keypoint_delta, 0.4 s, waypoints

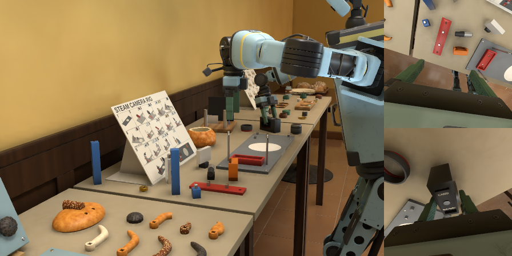R 393 469 2214, 19 94 -28, 84 0 55, 53. L 129 274 1417, 0 100 0, 26 0 96, 110. Base. Camera 1376, 0 22 97, 100 2 0

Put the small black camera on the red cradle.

R501497500511501509485501491 L500499500
